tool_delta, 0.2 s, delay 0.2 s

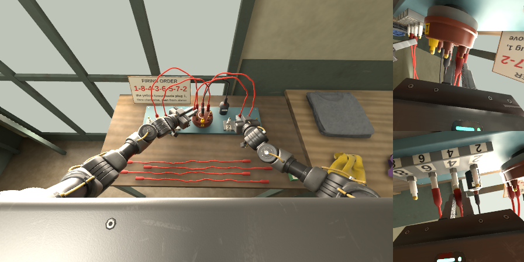R 227 713 492, -10 49 86, -99 0 -12, 16. L -15 686 519, 70 26 67, -69 0 72, 16. Base. Head 0 60. Camera 818, 0 87 50, 100 0 0

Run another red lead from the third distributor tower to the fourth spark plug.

R503500502500500500484 L504500501500501500484 B500500500
